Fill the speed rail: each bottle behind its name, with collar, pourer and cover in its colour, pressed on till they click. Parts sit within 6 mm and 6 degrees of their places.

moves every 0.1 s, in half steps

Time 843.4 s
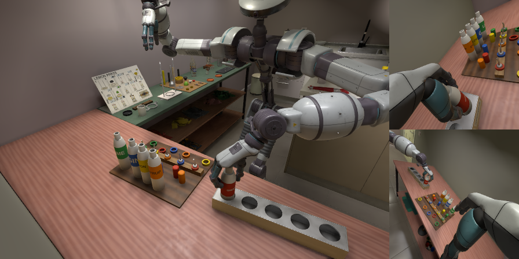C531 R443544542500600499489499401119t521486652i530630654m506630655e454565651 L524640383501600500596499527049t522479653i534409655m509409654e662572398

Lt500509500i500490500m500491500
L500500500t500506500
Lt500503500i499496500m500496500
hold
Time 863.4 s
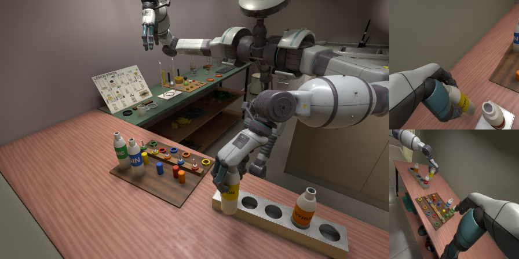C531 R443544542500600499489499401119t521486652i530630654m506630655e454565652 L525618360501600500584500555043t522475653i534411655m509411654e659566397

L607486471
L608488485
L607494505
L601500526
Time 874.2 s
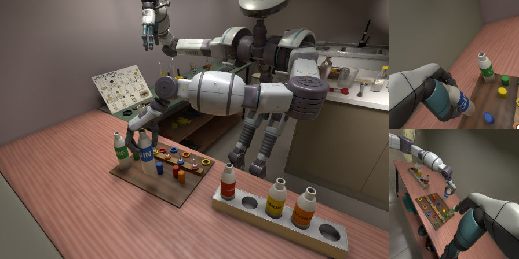C531 R443544542500600499489499401119t521486652i530630654m506630655e454565652 L446620413500600500593500538043t521473653i534410654m509409654e585569401

L585488429500490500500t504465490m500517495e590494469
L588494428501490498500e590496473
L590496429501492498500t503466490i498518496e590498478
L590494429500492500500e590496481
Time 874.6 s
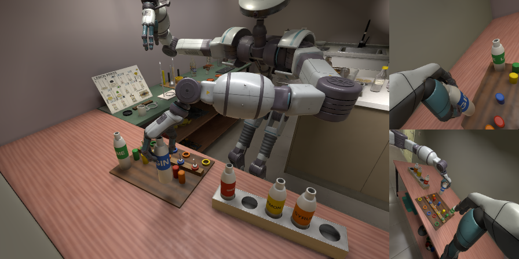C531 R443544542500600499489499401119t521486652i530630654m506630655e454565652 L467618396500600500590500544044t521473653i534409655m509409654e605568395

L589496431500490500500t503467491m499517495e590496485
L589498431501490498500e586496490
L587494430501492498500t503468491i498517496m499516495e584494493
L589498431501492498500e585494496
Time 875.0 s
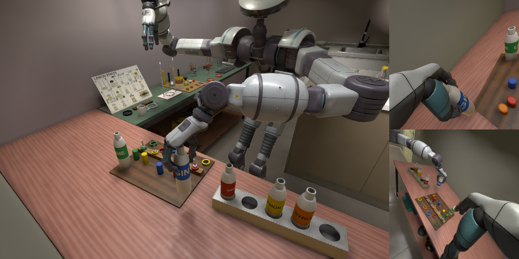C531 R443544542500600499489499401119t521486652i530630654m506630655e455564652 L486618382500600500587500550044t521474653i534409655m508409654e624568393

L591496431500492500500e586496498
L591492431500492500500m500516495e584494502
L591494431501490498500e578494506
L590494433501490498500e574494508
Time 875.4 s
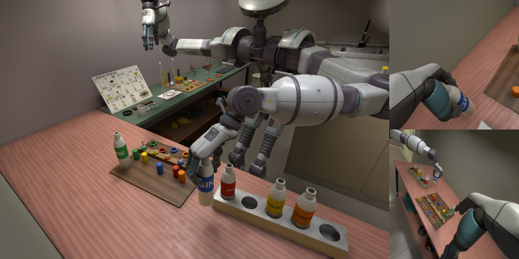C531 R443544542500600499489499401119t521486652i530630654m506630655e454565652 L506617367501600500583500556044t521474653i534409655m509409654e642567394

L590496433500490500500e573494510
L591498434500492500500e574494513
L591494434500492500500e573494515
L592494432500492500500e568494516
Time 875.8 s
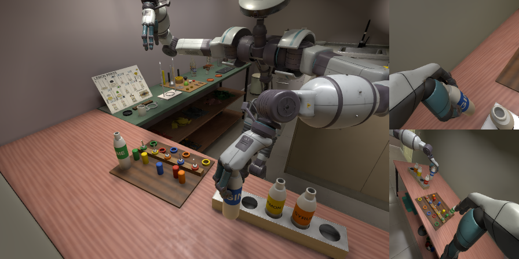C531 R443544542500600499489499401119t521486652i530630654m506630655e454565652 L526616354500600500579500561044t521474653i534410655m509409654e658565396

L592498432501490498500e561498517
L591492434500490500500e558492518
L593498439500490500500e562492520
Re498502499 L595496440498492499500e558494523
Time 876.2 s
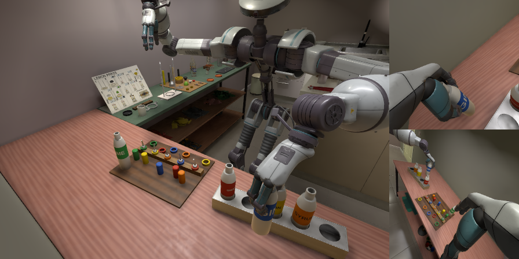C531 R443544542500600499489499401119t521486652i530630654m506630655e454565652 L546616340500600501575500566044t521474653i534410655m509409654e671564401

L597494441499492497500e555498523
L597490446500490500500e554490523
Re500500500 L602500453500490500500
L606496464500492500500
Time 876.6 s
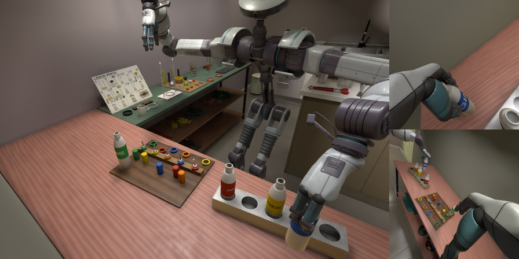C531 R443545542500600500489500401119t521486652i530630654m506630655e454565651 L567616329501600501570499571044t521474653i534410655m509409654e683563406

L604488476500492500500
L599504503501492498500
L583498526500492500500
L571502554500492500500
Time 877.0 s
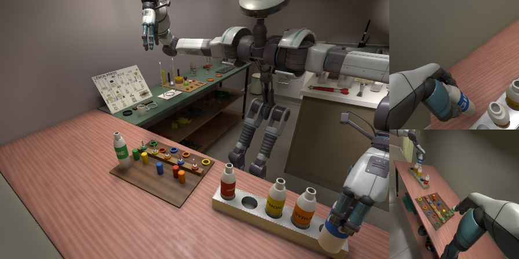C531 R443544542500600499489499401119t521486652i530630654m506630655e455564652 L588614329500600500566499575044t521474653i534410655m509409654e698561415

L562510572500492500500t504468491i497517496
L550524565
L535534547
L515540523
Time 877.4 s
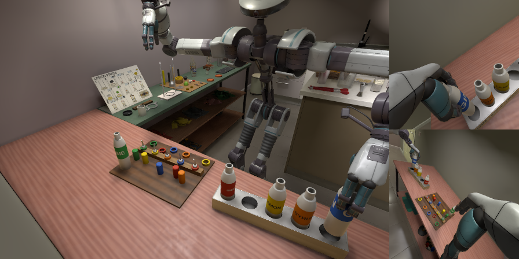C531 R443544543500600499489499401119t521486652i530630654m506630655e455564652 L599619342500600499563500577044t522474653i534409655m509409654e710559425

L504532506
L498518499
hold
hold
